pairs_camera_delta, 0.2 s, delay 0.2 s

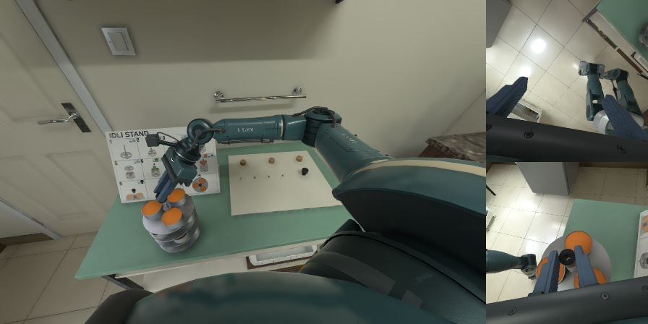R -227 86 446, -59 79 17, -56 -55 62, 23. L -471 140 -18, 0 75 66, 83 -37 42, 110. Base. Head -34 41. Camera 595, 0 -75 -66

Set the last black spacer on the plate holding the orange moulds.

R: position x=+0 y=+8 z=+7 rotation rx=-0.1 ry=+0.0 rz=+0.1 grip=-23 | head pan=+0.1 tilt=+0.0
